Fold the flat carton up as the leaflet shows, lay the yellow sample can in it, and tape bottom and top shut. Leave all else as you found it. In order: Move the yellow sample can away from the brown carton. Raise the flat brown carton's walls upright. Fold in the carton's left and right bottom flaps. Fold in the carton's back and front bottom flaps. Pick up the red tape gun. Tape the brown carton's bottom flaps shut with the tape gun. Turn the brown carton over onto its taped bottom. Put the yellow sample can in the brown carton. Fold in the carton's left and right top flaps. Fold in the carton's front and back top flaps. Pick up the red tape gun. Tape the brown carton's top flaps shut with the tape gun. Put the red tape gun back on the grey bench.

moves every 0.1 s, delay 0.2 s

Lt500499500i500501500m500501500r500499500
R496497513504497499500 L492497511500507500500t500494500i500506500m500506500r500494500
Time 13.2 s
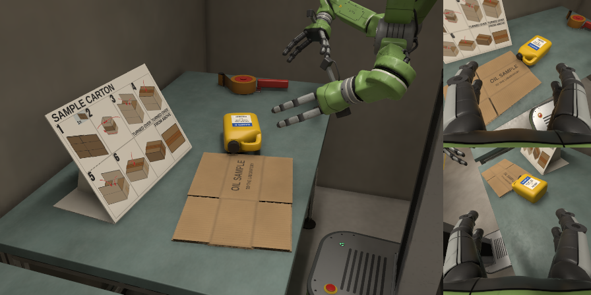C528 R568606611454557431427520565126t518426647i518574647m482574647r482426647e637577589 L543606493438552559571505570126t518574647i518426647m482426647r482574647e609571528

R489493533509492499500 L478492527500517499500t500488500i500512500m500512500r500488500
R483489548513488498500 L468489539500524499500t500488500i500512500m500512500r500488500
R482487551515488498500 L465489543500527499500t500491500i500511500m500511500r500489500
R483487550516488498500 L464488544500527499500t500494500i500511500m500511500r500489500
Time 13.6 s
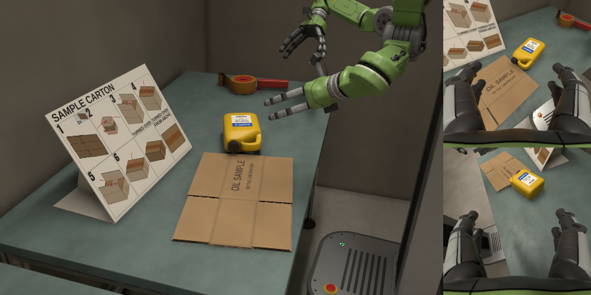C528 R565605620460562433422515561126t518426647i518574647m482574647r482426647e633574595 L537604501449553568581504558115t518565647i518435647m482435647r482565647e612572523

R483487550516488497500 L464487543500527499500t500495500i500511500m500511500r500489500
R483487551515488497500 L465487543500527500500t500495500i500511500m500511500r500489500
R483488551515488498500 L465487544500526500500t500494500i500511500m500511500r500489500
R483488551516488498500e471478534 L465487545500526499500t500492500i500511500m500511500r500489500
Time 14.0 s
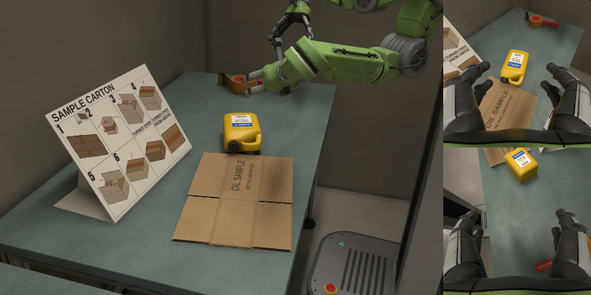C528 R558600642475577441412507548126t518426647i518574647m482574647r482426647e620559614 L523600520481554582598502522093t518556647i518448647m482448647r482552647e607576504

R483488551516488498500e471476532 L465487545500527499500t500492500i500511500m500511500r500489500e428489492
R484488551516488498500e472477530 L465487544500527500500t500491500i500510500m500510500r500490500e425483502
R484488550516488498500 L465487544500526500500t500491500i500505500m500505500r500495500
R488490537513491499500e480485519 L474488534500519500500t500491500i500504500m500504500r500496500
